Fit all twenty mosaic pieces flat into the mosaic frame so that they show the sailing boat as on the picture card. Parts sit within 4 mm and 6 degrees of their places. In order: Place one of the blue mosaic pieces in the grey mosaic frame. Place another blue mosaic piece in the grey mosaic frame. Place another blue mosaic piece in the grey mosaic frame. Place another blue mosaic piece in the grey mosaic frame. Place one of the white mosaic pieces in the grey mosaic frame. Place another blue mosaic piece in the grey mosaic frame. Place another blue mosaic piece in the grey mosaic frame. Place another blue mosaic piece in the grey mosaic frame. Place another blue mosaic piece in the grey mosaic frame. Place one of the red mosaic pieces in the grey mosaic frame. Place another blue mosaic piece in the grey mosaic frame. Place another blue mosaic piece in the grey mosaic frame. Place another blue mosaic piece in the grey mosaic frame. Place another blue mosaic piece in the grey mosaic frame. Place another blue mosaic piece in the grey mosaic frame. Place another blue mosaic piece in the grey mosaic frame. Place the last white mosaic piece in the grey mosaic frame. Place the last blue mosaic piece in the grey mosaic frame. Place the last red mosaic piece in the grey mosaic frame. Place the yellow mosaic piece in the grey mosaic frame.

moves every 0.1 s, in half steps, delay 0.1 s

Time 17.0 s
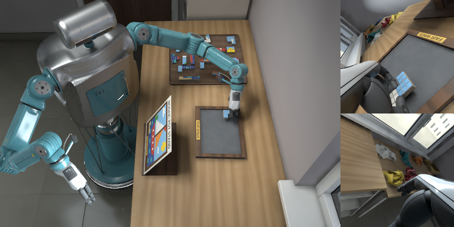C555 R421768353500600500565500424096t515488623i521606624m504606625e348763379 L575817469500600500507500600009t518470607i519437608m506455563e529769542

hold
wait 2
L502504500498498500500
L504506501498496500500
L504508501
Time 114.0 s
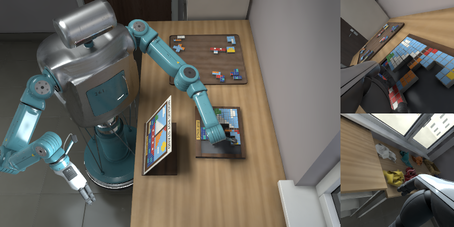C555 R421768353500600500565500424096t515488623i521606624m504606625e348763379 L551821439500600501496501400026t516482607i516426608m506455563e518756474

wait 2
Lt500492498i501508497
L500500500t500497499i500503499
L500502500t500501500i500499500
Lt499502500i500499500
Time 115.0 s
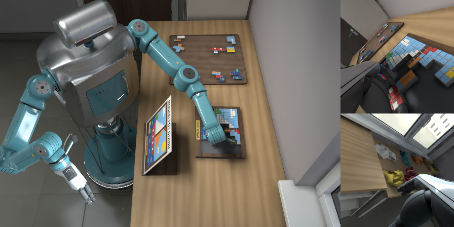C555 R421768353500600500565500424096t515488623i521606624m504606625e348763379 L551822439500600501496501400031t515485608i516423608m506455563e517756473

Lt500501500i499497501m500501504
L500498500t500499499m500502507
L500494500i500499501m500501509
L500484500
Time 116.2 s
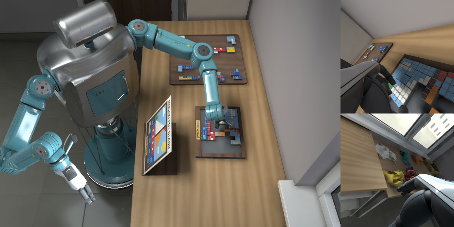C555 R421768353500600500565500424096t515488623i521606624m504606625e348763379 L562815464501600500455501411032t516486609i516421609m506457574e538748509

L552500625500554502500e513470651
L554500625500556502500
L554500623500556500500
L554500623500554500500
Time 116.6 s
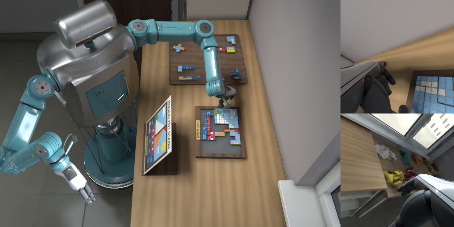C555 R421768353500600500565500424096t515488623i521606624m504606625e348763379 L574815490500600500423500436032t516486609i516421609m506457574e537742541

L552500625500554500500
L552504625500554500500
L552508623500554500500
L550516614500552500500
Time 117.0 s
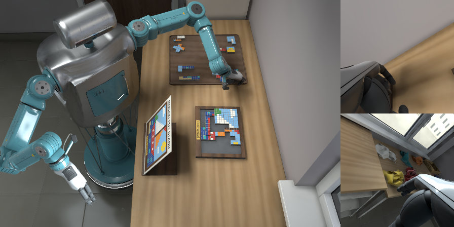C555 R421768353500600500565500424096t515488623i521606624m504606625e348763379 L584816516499600500404499471032t516486609i516421609m506457574e526737566

L543520600500550498500
L533518573498538498500
L520514546498524500500
L510508521500512500500
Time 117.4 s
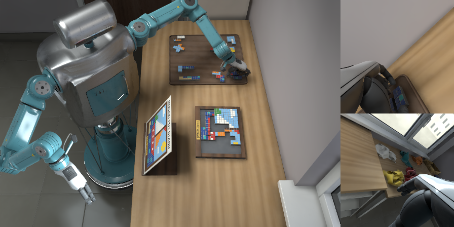C555 R421768353500600500565500424096t515488623i521606624m504606625e348763379 L591819532500600500400500499032t516486609i516421609m506457574e520734574

hold
L502500500
hold
hold
L500506498
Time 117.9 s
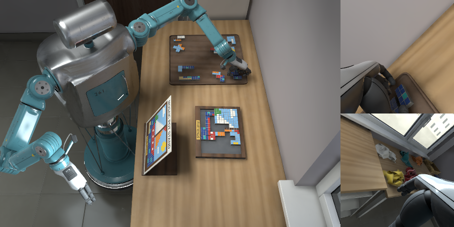C555 R421768353500600500565500424096t515488623i521606624m504606625e348763379 L592820533500600500400500501032t516486609i516421609m506457574e520734574

L500512500
L500516500
L500516498
L500512500
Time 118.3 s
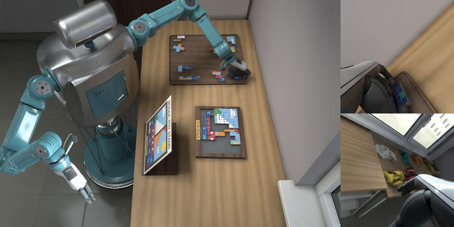C555 R421768353500600500565500424096t515488623i521606624m504606625e348763379 L592823533500600500400500501032t516486609i516421609m506457574e521735573

hold
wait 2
Lt501495498i501505499
hold
Li500504499
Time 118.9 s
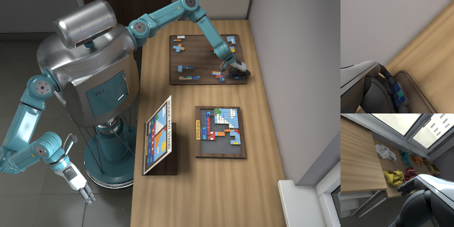C555 R421768353500600500565500424096t515488623i521606624m504606625e348763379 L592823533500600500400500501028t516484608i516423609m506457574e521735573

Lt500500499i500503499
Lt500497499i501506498m500500499
Lt500493499i501509497m500500497
Lt500490498i501510496
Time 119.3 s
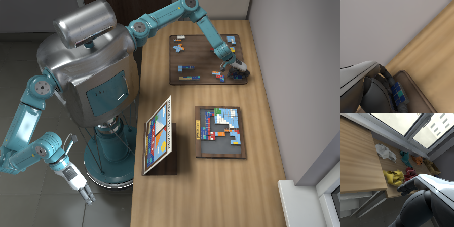C555 R421768353500600500565500424096t515488623i521606624m504606625e348763379 L592823533500600500400500501026t516482607i517426608m506457574e521735573

Li501509497m500500497
L500486500t501490498i502510497m500500497
L500460500m500500497
L494446492m500500497
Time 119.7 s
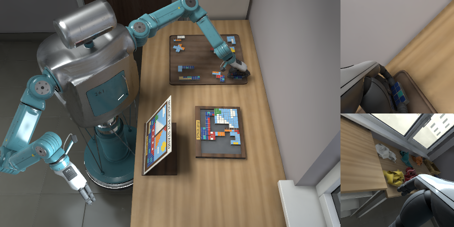C555 R421768353500600500565500424096t515488623i521606624m504606625e348763379 L592821533500600501400500501025t516482607i517426608m506457570e520734574

L484454478
L469470458m500500497
L450480433500502500500
L434488413m500500497
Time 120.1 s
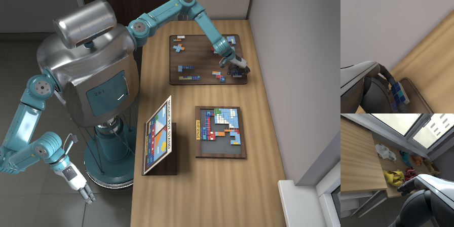C555 R421768353500600500565500424096t515488623i521606624m504606625e348763379 L587813527500600500400500501025t517482607i517426608m506457566e518732576

L426496403500502500500
L422500400
L422500400500502502500m500499498
L422502400
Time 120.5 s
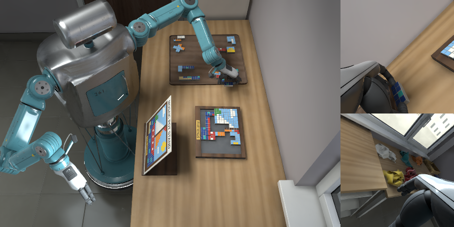C555 R421768353500600500565500424096t515488623i521606624m504606625e348763379 L571811507501600500400501502025t517482607i517427608m506457564e524735570

L422508400500504500500
L425514405e544528422
L434520413e541526417
L450518433500502502500e530520429
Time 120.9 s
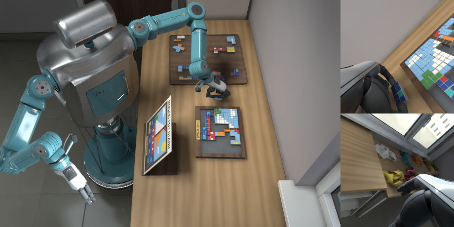C555 R421768353500600500565500424096t515488623i521606624m504606625e348763379 L555813486501600500400501504026t517482607i517427608m506456563e533741554

L465518457
L483510478
L492504490
hold
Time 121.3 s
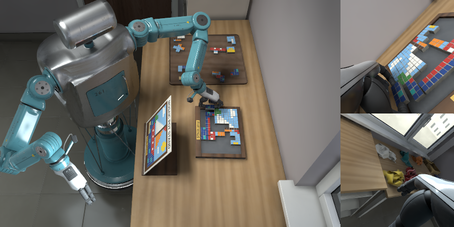C555 R421768353500600500565500424096t515488623i521606624m504606625e348763379 L549816478500600500400500505026t517482607i517427608m506456563e535743547

hold
hold
L502502500502498500500
L500506500503494503500
L500508500
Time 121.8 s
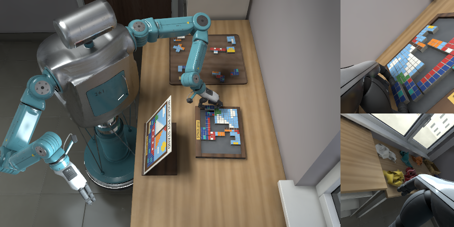C555 R421768353500600500565500424096t515488623i521606624m504606625e348763379 L549817478499600501400499504026t517482607i517427608m506456563e536744546

L500508500
L500508500
L500508498
L501508496
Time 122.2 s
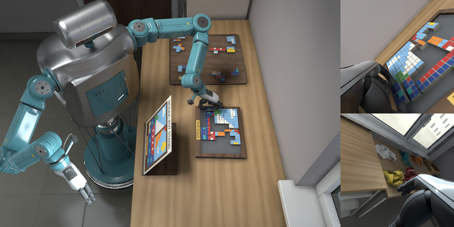C555 R421768353500600500565500424096t515488623i521606624m504606625e348763379 L549819478498600502400498502026t517482607i517427608m506456563e536744545

L501508494
hold
hold
hold
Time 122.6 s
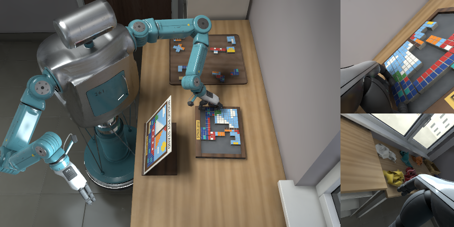C555 R421768353500600500565500424096t515488623i521606624m504606625e348763379 L549820477498600502400498502026t517482607i517427608m506456563e536745545

Lt500495499i500505499
L500502500t500501500i500501500
Li500499500
Lt499502500i500498500
Lt499502500i500497500
Lt500503502i500497500
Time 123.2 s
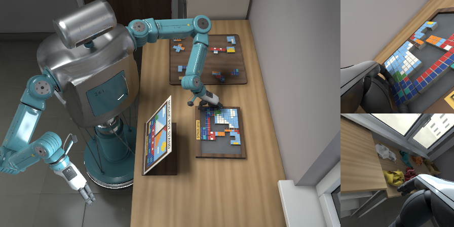C555 R421768353500600500565500424096t515488623i521606624m504606625e348763379 L549820477499600502400499502028t516484607i517425607m506456563e536745544

Lt500503503i500496501
Lt500501502i499496501
Lt500500499i499496501
L500498500t500499499
L500492500
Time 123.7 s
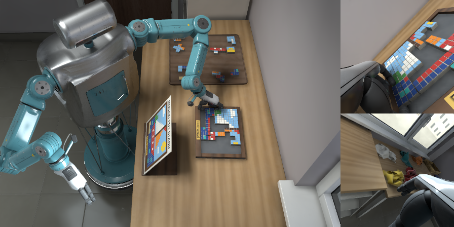C555 R421768353500600500565500424096t515488623i521606624m504606625e348763379 L549820477499600502400499502032t516486609i516422607m506456563e536745544

L502480500i500498500
L505476507500494500500i500500501m500501504
L512480519500484500500m500501506
L526488541500468498500m500499507
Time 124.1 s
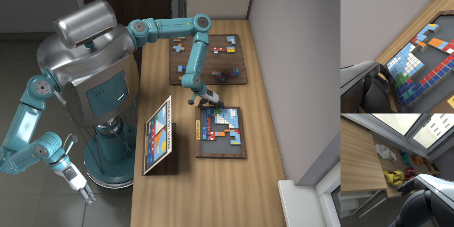C555 R421768353500600500565500424096t515488623i521606624m504606625e348763379 L550816478499600501400499499033t516486609i516420608m506456565e536744546

L540494567498450498500m500500506
L552496586498438498500m500500506
L560498596498434498500
L562500598500434498500
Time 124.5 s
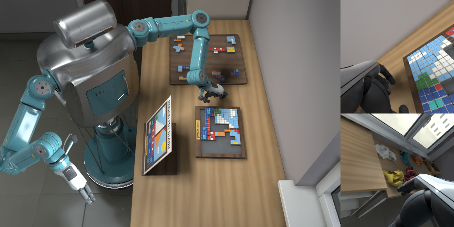C555 R421768353500600500565500424096t515488623i521606624m504606625e348763379 L559815493500600500407500463032t516486609i516420609m506457573e533742553

L561500600500434500500t500500499
L561500600500436500500
L561500600502436500500
L561502600502434498500
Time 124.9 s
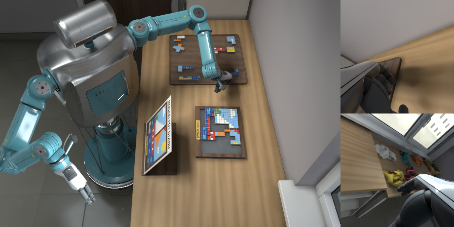C555 R421768353500600500565500424096t515488623i521606624m504606625e348763379 L572815514500600500435499424032t516485608i516420609m506456574e531740558

L561506600500434498500
L559512593500436498500
L553520584500440500500e512506476
L541522565502450500500e513508468
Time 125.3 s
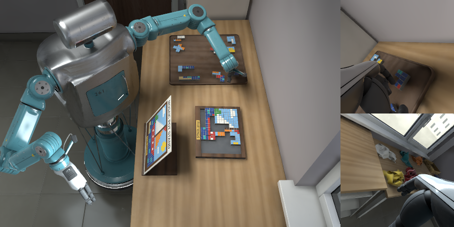C555 R421768353500600500565500424096t515488623i521606624m504606625e348763379 L584817534500600500478500403032t516485608i516420609m506456574e532741556

L527516543502466498500
L515510524500482498500
hold
hold
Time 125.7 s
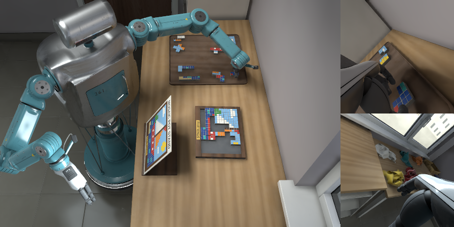C555 R421768353500600500565500424096t515488623i521606624m504606625e348763379 L590820542500600500500500400032t516485608i516420609m506456574e533742553

L500500500502500500500
hold
hold
L498506500
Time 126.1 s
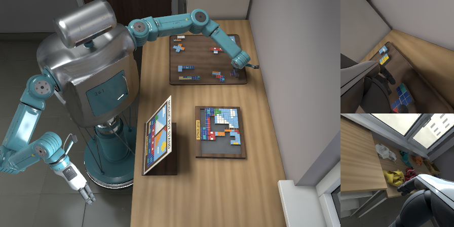C555 R421768353500600500565500424096t515488623i521606624m504606625e348763379 L590820543500600500500500400032t516485608i516420609m506456574e533742552

L496510499
L498516500
L500518500
L500512500
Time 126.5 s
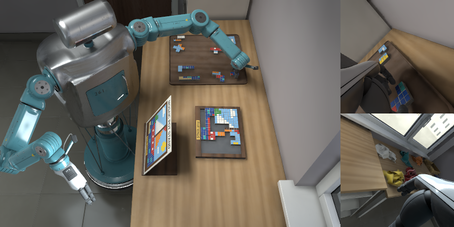C555 R421768353500600500565500424096t515488623i521606624m504606625e348763379 L589822542500600500500500400032t516485608i516420609m506456574e534743551

hold
hold
Lt500497499i500503499
Lt500495499i500506499
hold
